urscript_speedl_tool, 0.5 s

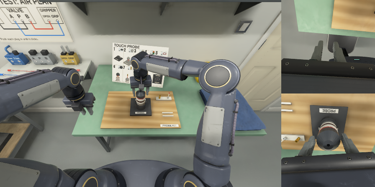R 1 526 456, 1 100 -1, -99 1 -13, 66. L -258 492 306, 0 100 -1, 100 0 1, 25. Base. Head 0 49. Camera 682, 0 76 66, 100 0 0

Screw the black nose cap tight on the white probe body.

speedl(in_tool([0.000, 0.000, 0.000, 0.00, -0.01, -0.70]), a=5) # right
rq_move(215) # right
speedl(in_tool([0.000, 0.000, 0.000, 0.00, 0.00, 0.00]), a=5) # left
rq_move(197) # left
set_base([0.000, 0.000, 0.000])
set_head([0.00, 0.00])
